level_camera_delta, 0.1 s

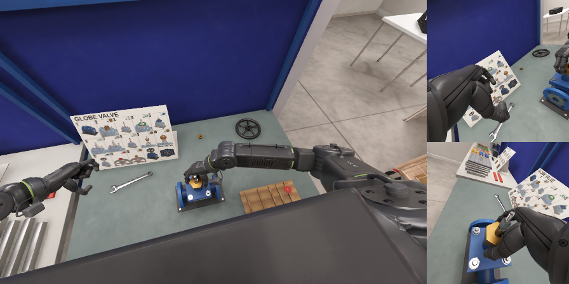R -65 614 190, -8 94 -33, -96 2 28, 58, tips 12 4 105, 20 75 106, 5 74 106, -8 34 55, -18 33 50. L -364 476 161, 39 92 9, -11 14 -98, 25, tips 13 -13 90, 13 -66 91, 6 -36 62, -8 -33 56, -18 -33 50. Base. Head -13 58. Camera 797, 0 85 53, 100 0 0

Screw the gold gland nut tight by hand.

R500496503499431501491t500505500i500493500m500495500r500499500l500500500 L500500499500500500501t500500500i500500500m500500500r500500500l499500499 B500500500 E500500
